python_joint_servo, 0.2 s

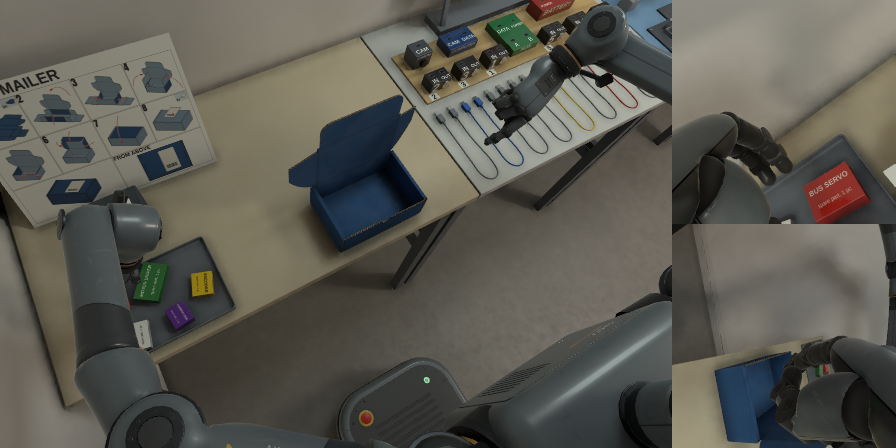R joints 49 91 -57 87 -36 74 47, 535 -303 1085, 44 24 -87, -49 87 0, 0, tips 35 77 94, 30 110 120, 6 40 65, -13 37 59. L joints 72 73 -85 63 -113 82 -76, 598 508 955, -1 -3 -100, 5 -100 3, 60, tips 16 -8 123, 27 -85 125, 6 -85 124, -13 -41 67. Torso joints 700. Base. Camera 213 315 1791, 34 -26 -90, -49 -87 7
right.servo_j([0.849, 1.582, -0.993, 1.521, -0.632, 1.285, 0.827])
right.gripper.move(0.000)
right.move_thumb(0.035, 0.077, 0.094)
right.move_index(0.030, 0.110, 0.120)
right.move_middle(0.006, 0.040, 0.065)
right.move_ring(-0.013, 0.037, 0.059)
left.servo_j([1.252, 1.272, -1.480, 1.106, -1.968, 1.426, -1.333])
left.gripper.move(0.060)
left.move_thumb(0.016, -0.008, 0.123)
left.move_index(0.027, -0.085, 0.125)
left.move_middle(0.006, -0.085, 0.124)
left.move_ring(-0.013, -0.041, 0.067)
torso.move(0.700)
base.move(0.000, 0.000, 0.000)

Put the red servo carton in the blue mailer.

right.servo_j([0.848, 1.583, -0.992, 1.521, -0.630, 1.285, 0.826])
right.move_index(0.030, 0.110, 0.121)
left.servo_j([1.247, 1.239, -1.483, 1.002, -2.000, 1.338, -1.476])
left.move_thumb(0.017, -0.008, 0.123)
